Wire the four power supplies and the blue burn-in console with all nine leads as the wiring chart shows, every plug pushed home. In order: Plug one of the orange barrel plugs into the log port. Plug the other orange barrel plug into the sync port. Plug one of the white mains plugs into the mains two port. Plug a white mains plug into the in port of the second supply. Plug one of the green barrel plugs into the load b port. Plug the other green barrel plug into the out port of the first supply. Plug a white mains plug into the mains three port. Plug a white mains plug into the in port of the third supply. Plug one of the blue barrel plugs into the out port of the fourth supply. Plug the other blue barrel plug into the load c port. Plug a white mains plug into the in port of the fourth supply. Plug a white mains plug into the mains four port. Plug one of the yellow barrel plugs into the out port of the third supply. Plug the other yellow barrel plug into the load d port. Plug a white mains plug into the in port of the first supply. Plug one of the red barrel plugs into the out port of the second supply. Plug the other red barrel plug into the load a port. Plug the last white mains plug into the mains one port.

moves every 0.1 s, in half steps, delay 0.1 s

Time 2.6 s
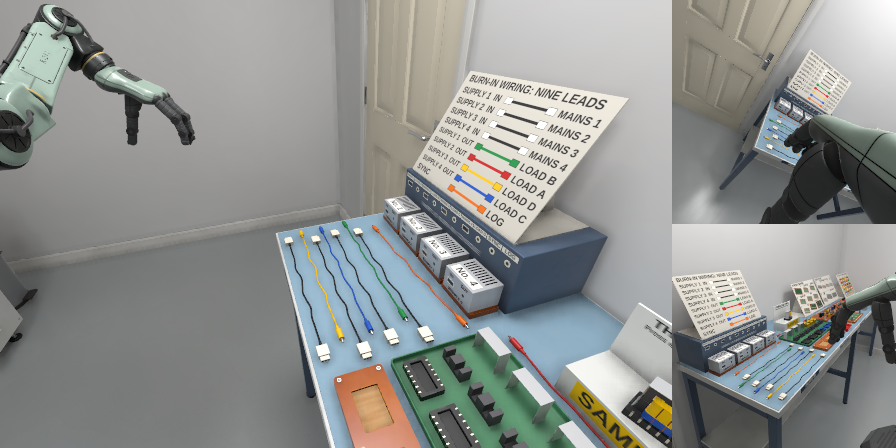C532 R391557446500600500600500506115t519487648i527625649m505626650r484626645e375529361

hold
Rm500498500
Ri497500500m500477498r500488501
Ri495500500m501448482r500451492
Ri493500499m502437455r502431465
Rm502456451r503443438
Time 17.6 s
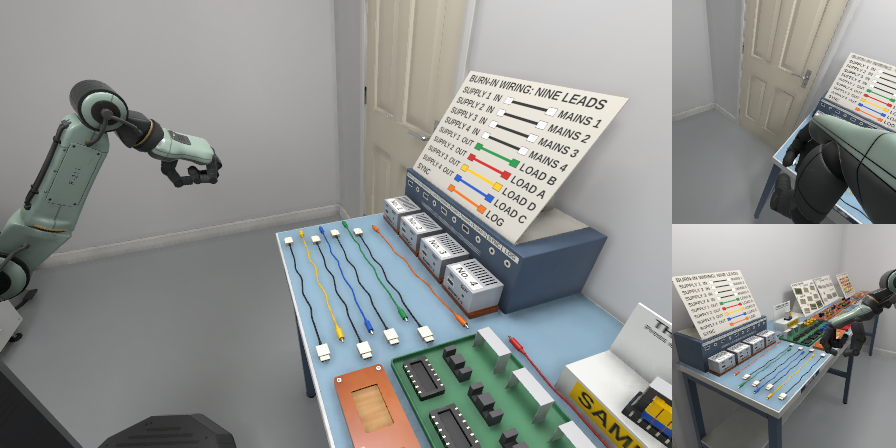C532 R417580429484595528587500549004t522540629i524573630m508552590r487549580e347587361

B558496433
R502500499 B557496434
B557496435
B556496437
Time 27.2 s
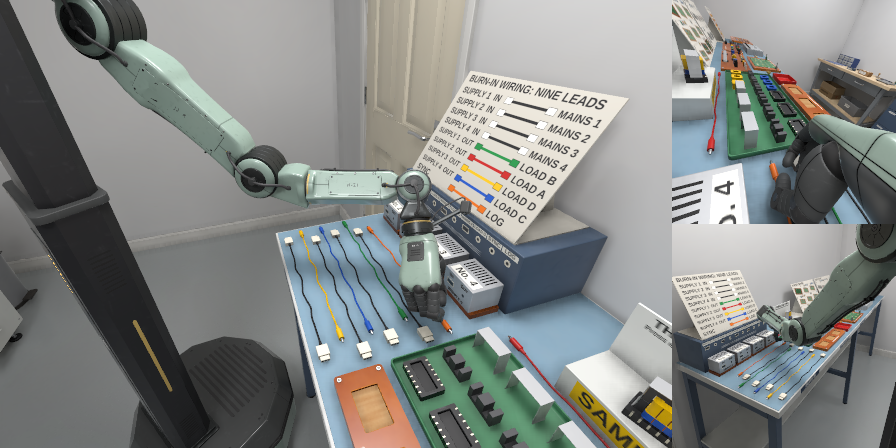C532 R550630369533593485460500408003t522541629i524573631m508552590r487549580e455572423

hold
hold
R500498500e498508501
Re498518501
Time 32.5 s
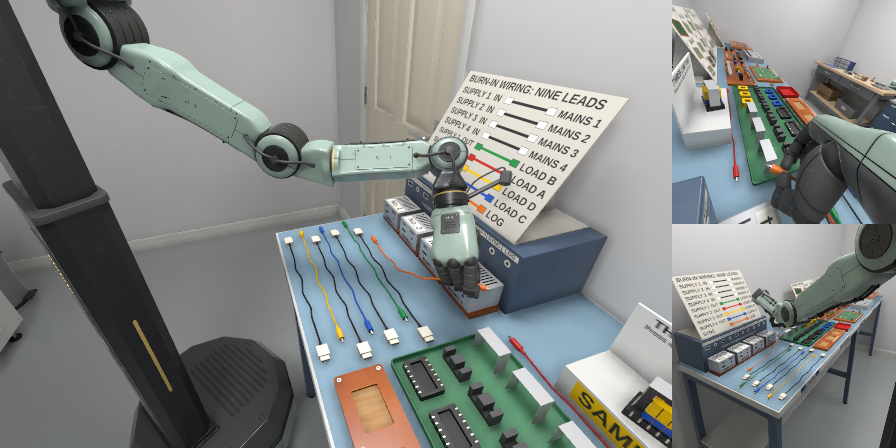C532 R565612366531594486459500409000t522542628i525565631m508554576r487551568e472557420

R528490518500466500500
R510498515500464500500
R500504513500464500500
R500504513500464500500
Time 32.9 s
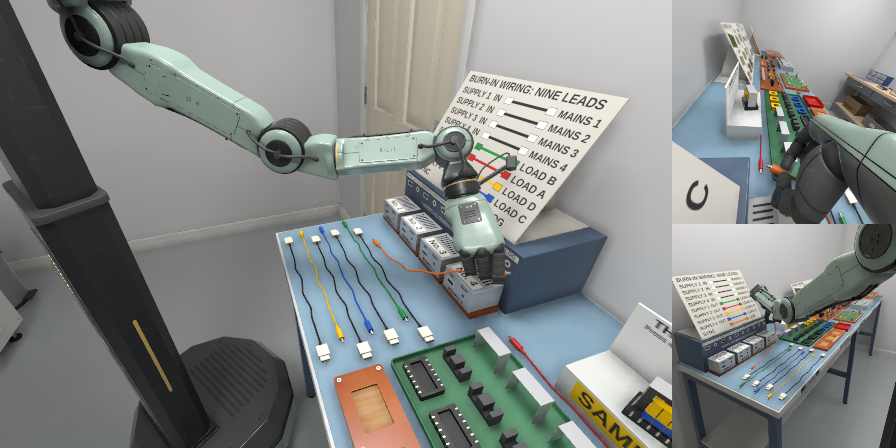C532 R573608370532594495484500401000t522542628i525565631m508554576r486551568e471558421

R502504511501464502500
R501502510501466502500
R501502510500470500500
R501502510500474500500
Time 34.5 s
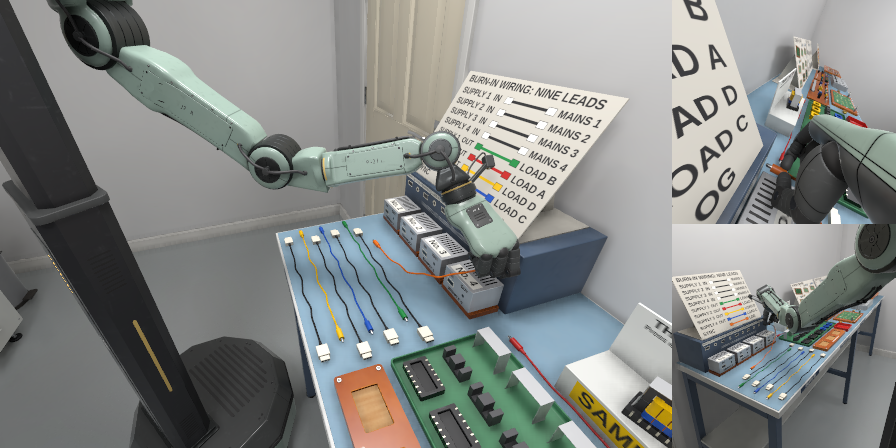C532 R576610376523597508529501404000t522542628i525565631m508554576r486551568e466564419

R508498503
R508498503
hold
hold
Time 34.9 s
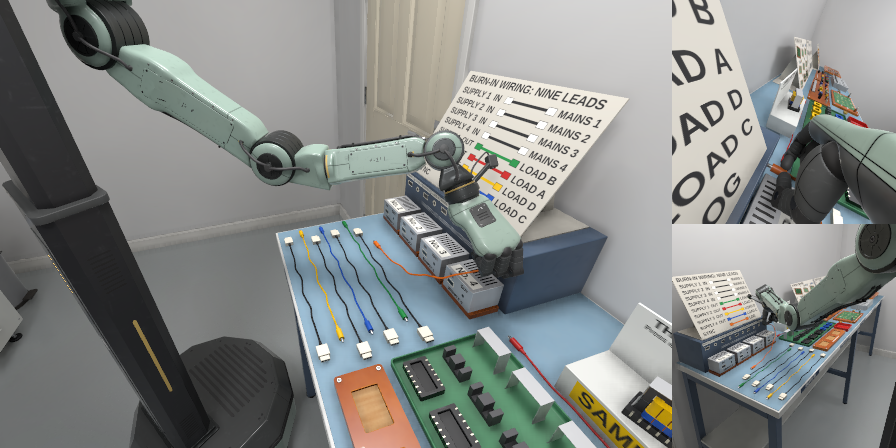C532 R577610376523597508529501404000t522542628i525565631m508554576r486551568e467562419

hold
R509500508500502500500
R513498515
R518496518499504498500
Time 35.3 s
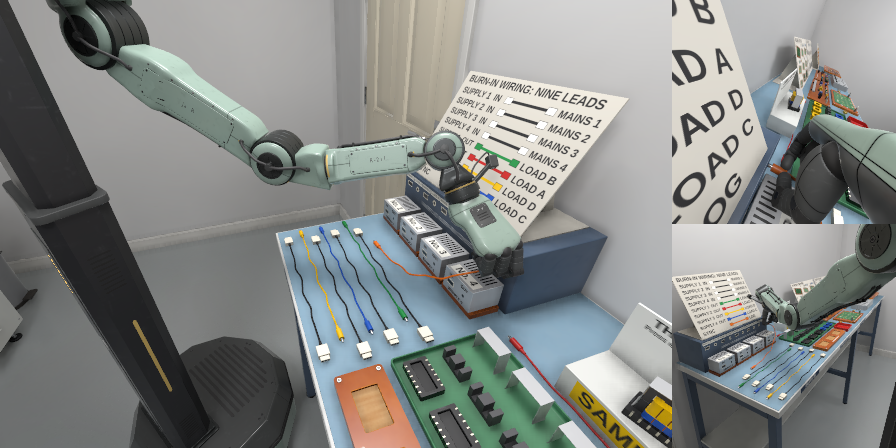C532 R577610376523597508528501404000t522542628i525566631m508554576r486551568e468562419

R523498520499504498500
R523498520500502500500
R521498521
R521498521500500500500
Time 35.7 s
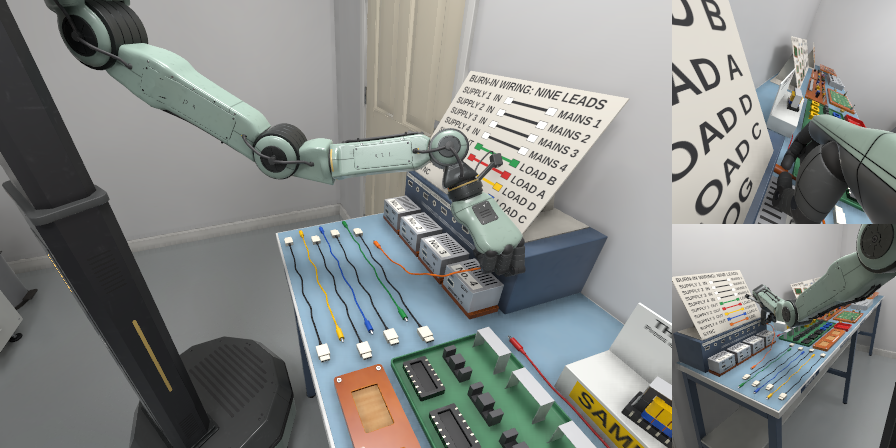C532 R579610377524597507525501403000t521543628i525566631m508554576r486551568e470559420

hold
R515500514499496498500
R508500506
R507500505500496500500
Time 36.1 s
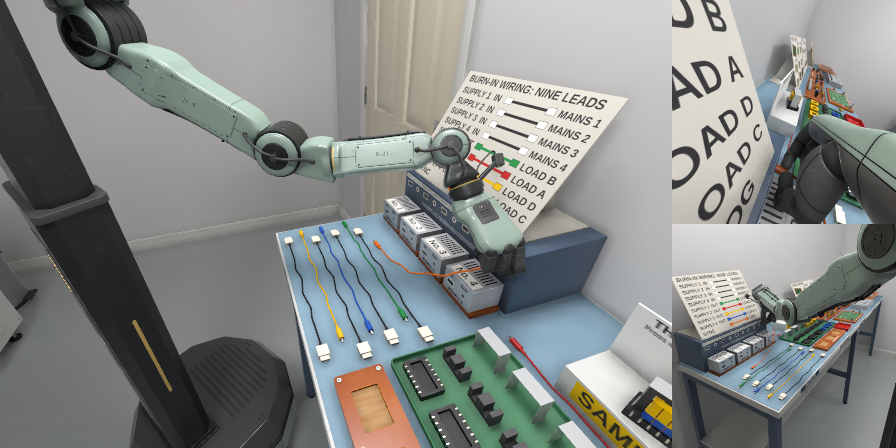C532 R579610377524597506524501403000t520544628i525566631m508554576r486551568e470558420

hold
R507500508
hold
Rt504516492i504483489
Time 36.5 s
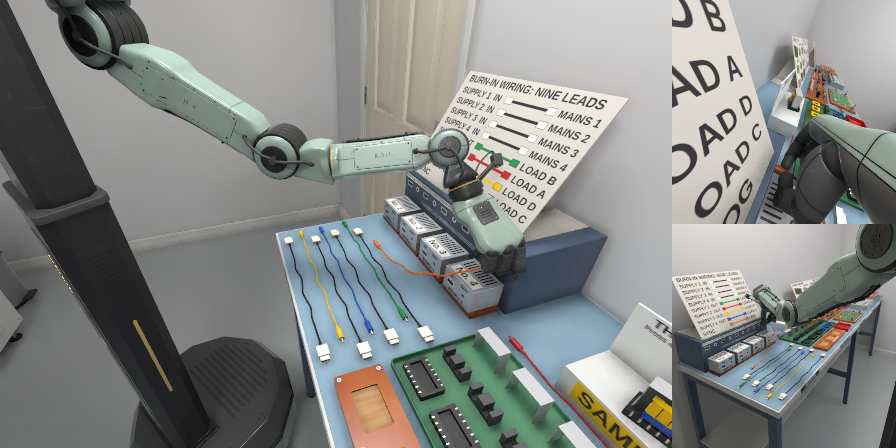C532 R579610377524597507525501403000t521544628i525566631m508554576r486551568e470559420

R502500506t501505498i501494497
R500500503t500499500i500500501
R500500503i500501500
R498498504t500499500
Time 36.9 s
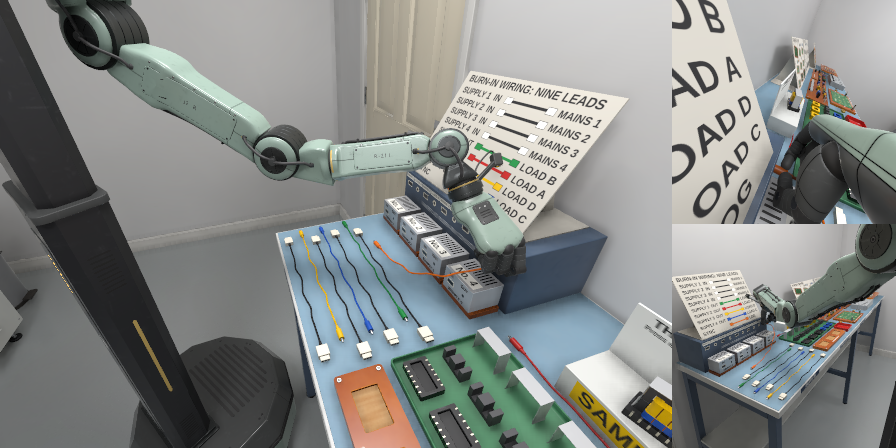C532 R579610377524597507526501403000t521543628i524567632m508554576r486551568e469560419

R495486504500498500500t500499500i500501499
R491472505500494500500t500497500i500502499
R482464510500488500500t500493500i499507498m500499504r500499503
R473464518502480499500t501494500i499508499m500499508r500499506
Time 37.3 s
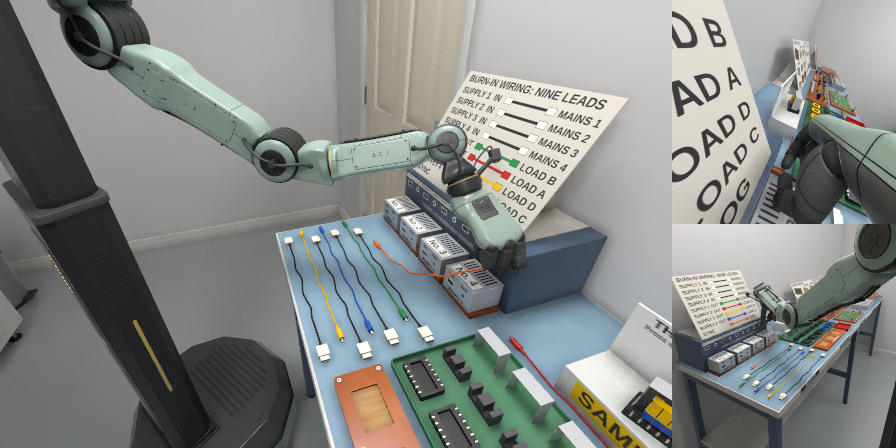C532 R578607378524597507528501404001t520541628i524569631m508554576r486551568e468562420

R468472525502472499500t501497501i499505500m500498509r501499506
R465482530502468499500t501500501i500501500m500500507r501499506
R462492533502466499500m500500505r500499506
R460502537502464499500m500501503r500499505
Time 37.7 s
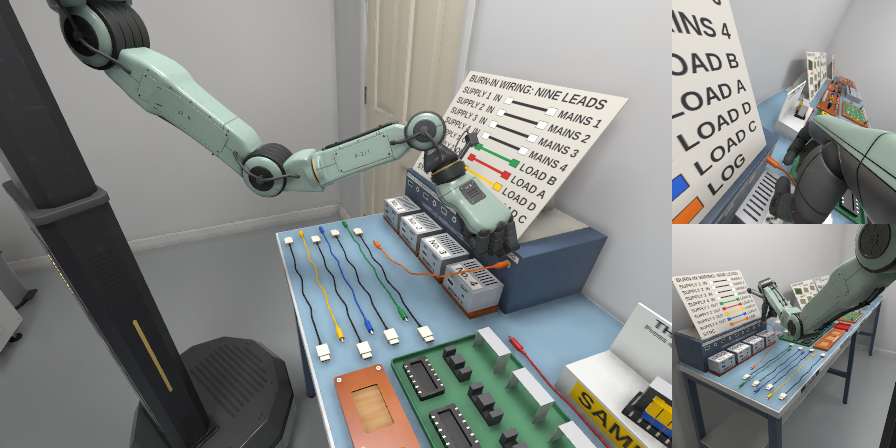C532 R571600383523596512546500411009t521536629i523577631m508552586r487550575e460571420

R460512539502464499500t501500500r500499503
R460520539503464497500
R461524541504462499500m500500501
R460526542504462499500
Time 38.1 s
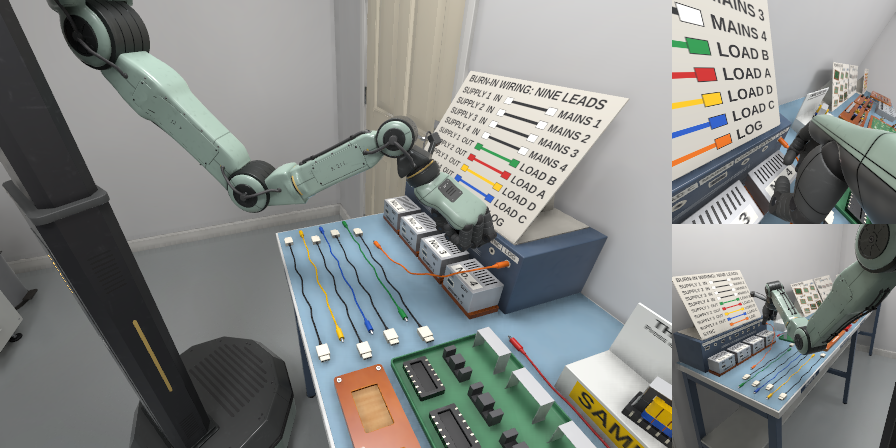C532 R562602392521596519568500427009t522536629i524577631m508552589r487548580e450581421

R460526542504464499500
R460524542504464499500
R460524542503464500500
R460526542503464500500
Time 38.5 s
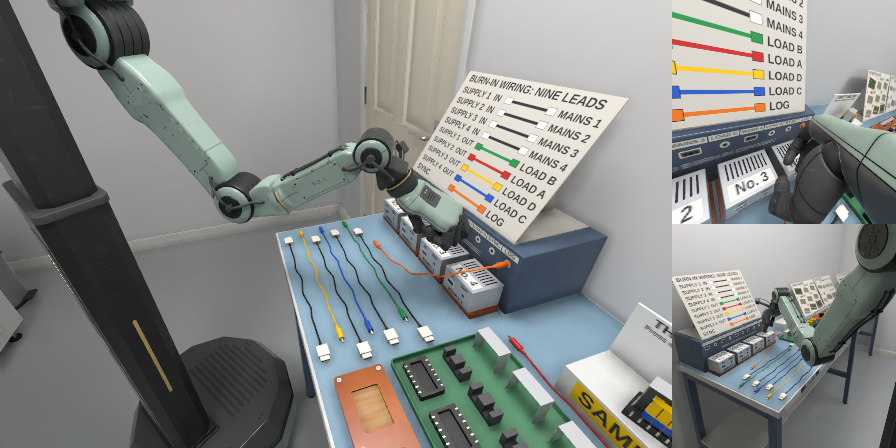C532 R553607402515595526586500449009t522536629i524577631m508552590r487548580e440588421

R460526542504464499500
R460524542504464499500
R460524542503464500500
R463526543504464502500
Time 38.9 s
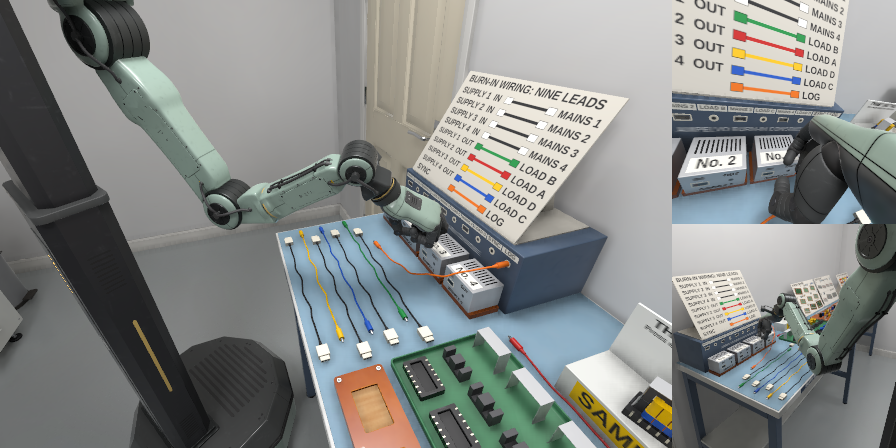C532 R544613412508595530597500474009t522536629i524577631m508552590r487548580e433592422

R463526543506464500500
R461528541506464500500
R463528540503464500500
R464530538503464500500
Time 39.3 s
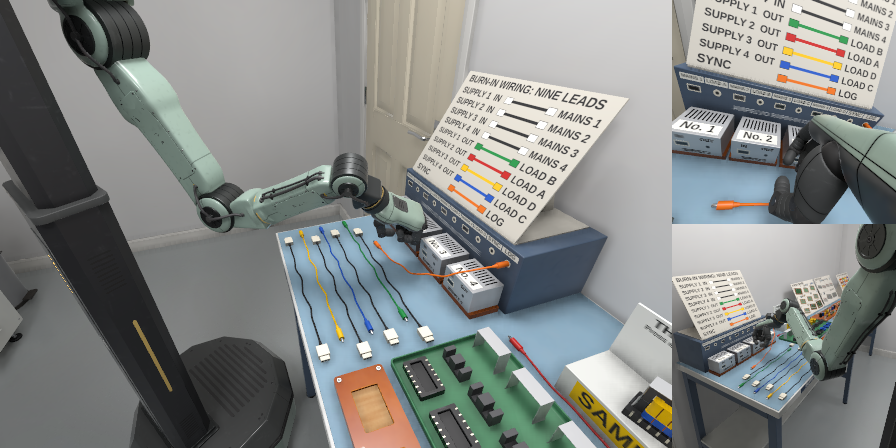C532 R535619421499594533600500501009t522536629i524577631m508552590r487548580e428594423

R466532537504466502500
R469532535504468502500
R475534526504474502500
R482536518501482502500
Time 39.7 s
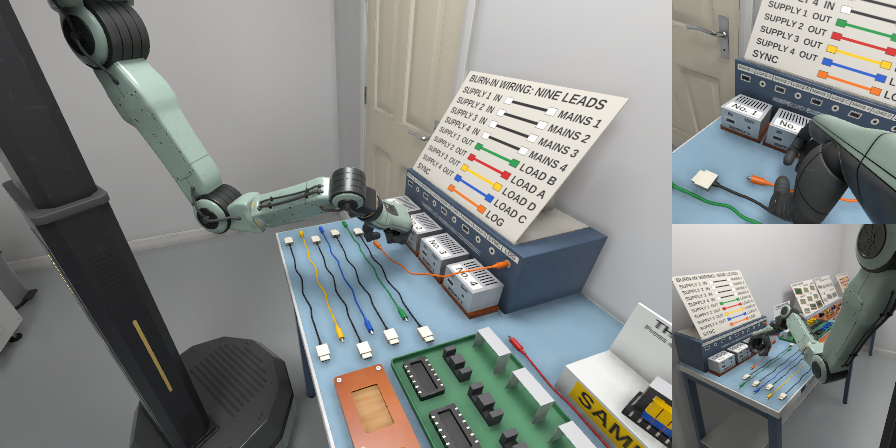C532 R527625430490594534596500528009t522536629i524577631m508552590r487548580e426596424

R491522511501490502500
hold
R500500500
hold
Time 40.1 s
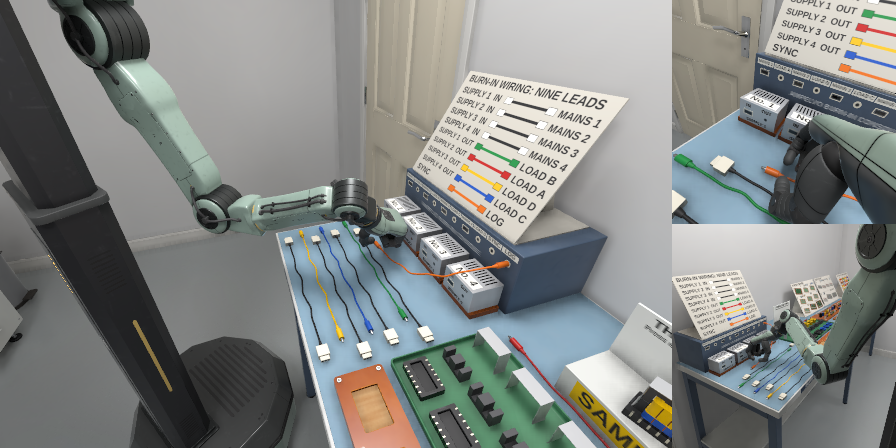C532 R524630432486593534593501536009t522536629i524577631m508552590r487548580e426596424

R500502503
R502510511
R504520517499498498500
R504528517
R503530516
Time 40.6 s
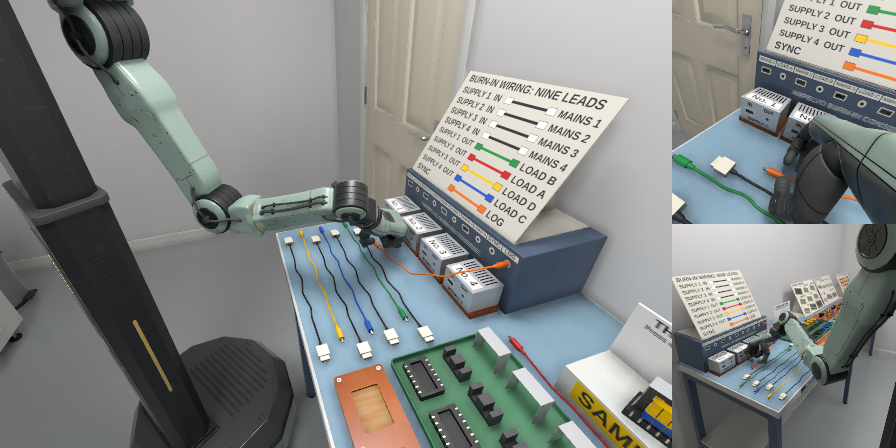C532 R525633434486593533593500537009t522536629i524577631m508552590r487548580e425596425

R501524510502500499500
R500518503
hold
hold
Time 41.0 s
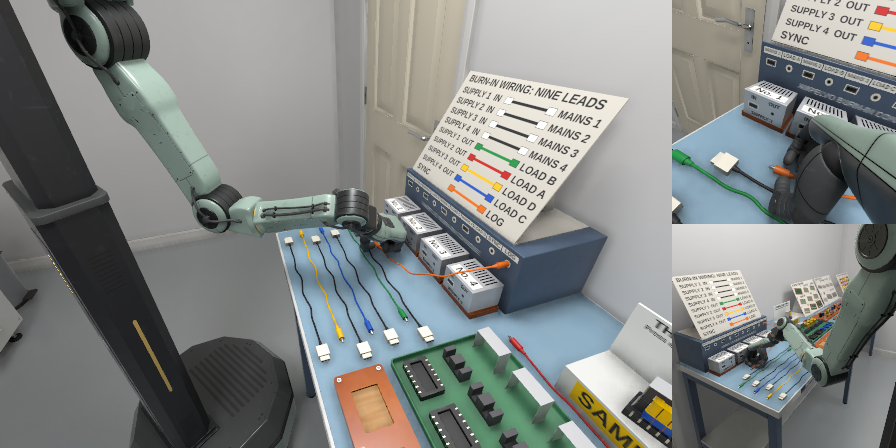C532 R525638437487593534593500537009t522536629i524577631m508552590r487548580e425596426

R500502500
hold
Rt499500500
Rt499501500i500498500
Rt499504500i500495500
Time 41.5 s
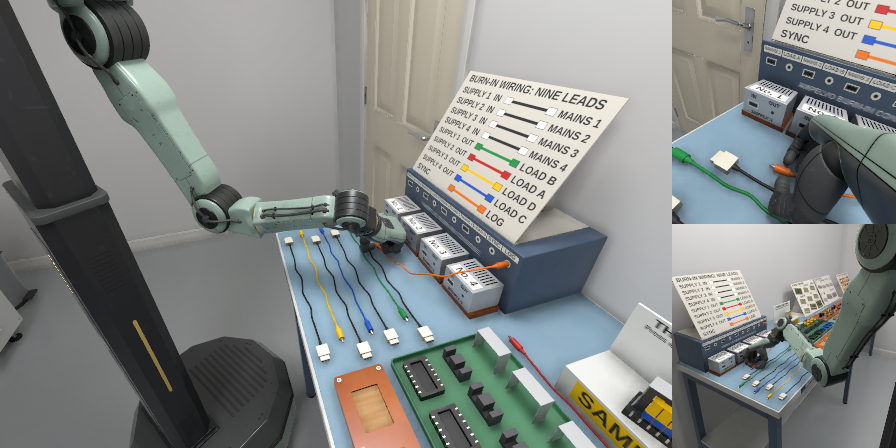C532 R525638436487593534593500537009t523536628i524576631m508552590r487548580e425596426

hold
Rt500503500i501495500
Ri501495500
Rt500501500i501495500
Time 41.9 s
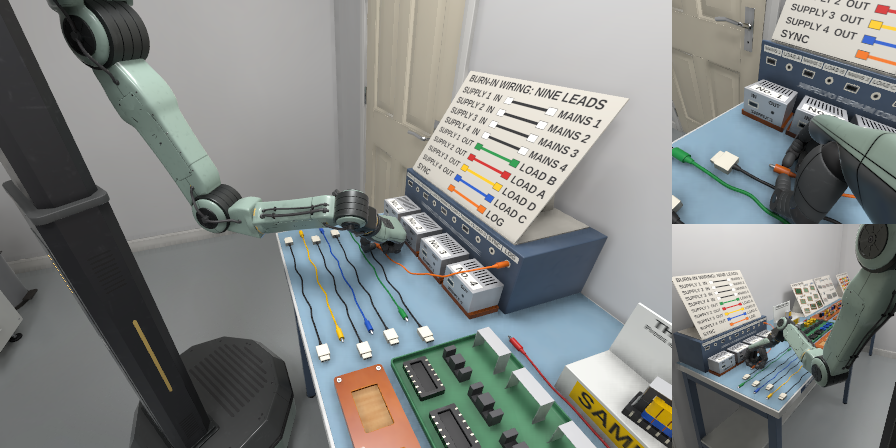C532 R525638436487593534593500537002t522540628i524571631m508552590r487548580e424596426

Rt500503500i501495500
Rt500499500i500499499
Rt500509496i501491495m500500498r500500498
Rt502518491i503483489m500499496r500500496
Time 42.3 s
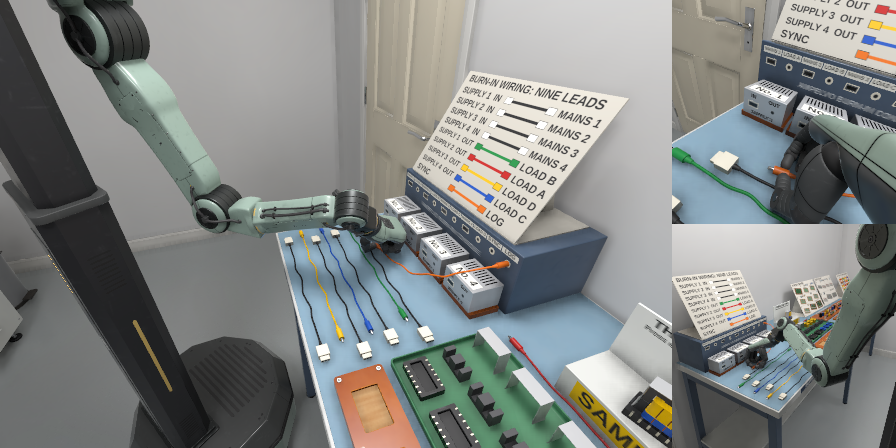C532 R525638436487593534593500537000t523540628i525567631m508552590r487548580e425596426

R500498500t503524487i505479486
R503482497500502500500i505479486m500500496r500500496
R505466493500506500500t502519490i504482489m500500496r500500497
R510456487500514500500t502515492i503485491m500500496r500500497
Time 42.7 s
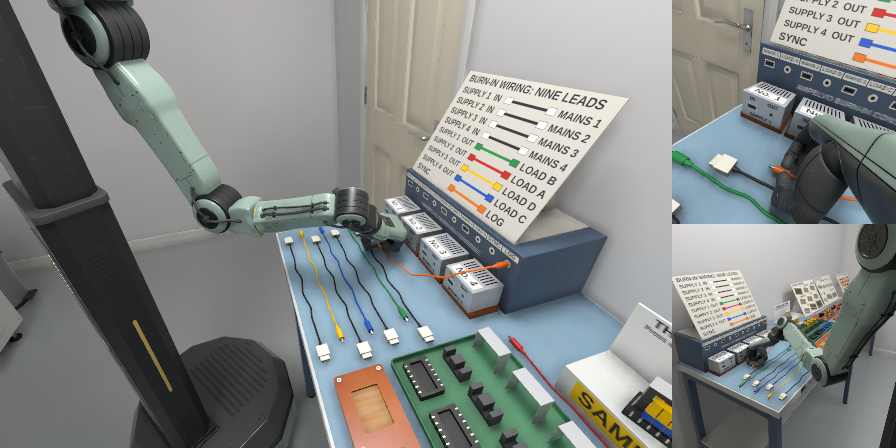C532 R526636436487593534593500536000t523543628i525566631m508552584r487548575e425596426

R513454481500524500500t501511495i502489494m500500496r500501497
R519454476499530498500t501512494i502488493m500500496r500501497
R521456472497532500500t502514493i503486492m500500496r500501497
R522456470498534501500t502516491i504484490m500501497r500501497
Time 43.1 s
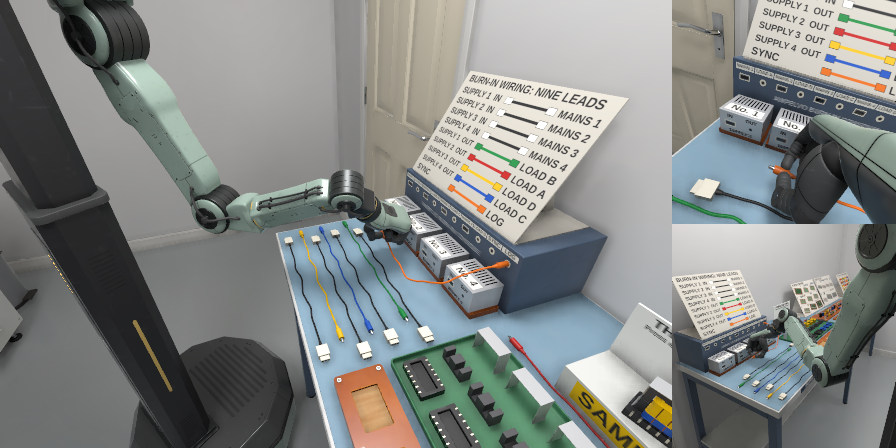C532 R529626431494594535599500517000t522542628i525566631m508552579r487549571e424597426

R524456469498536501500t502519490i504482489m500501498
R524456469497536500500t503521488i505480487m500502498r500501498
R522456470497536500500t503523487i505478485r500502499
R522462468497536500500t503523486
